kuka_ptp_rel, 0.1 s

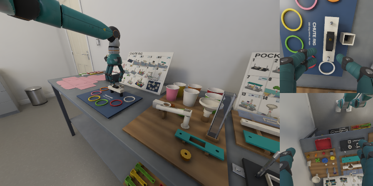R joints 99 104 -54 124 125 -107 -39, 285 -332 370, 0 0 -100, 0 100 0, 126, tips 0 -75 146, 12 74 147, -12 74 147. L joints 63 86 -64 73 -83 81 10, 449 555 112, -3 1 -100, 99 14 -3, 40, tips 0 29 146, 12 -27 147, -12 -27 146. Torso joints 480. Base. Head 46 24. Camera 172 66 269, 64 66 -41, 72 -70 0

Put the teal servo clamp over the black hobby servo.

L: PTP_REL {A1 -0.20, A2 0.67, A3 0.29, A4 5.49, A5 -0.55, A6 -0.71, A7 4.89}
L: GRIP(44.5)
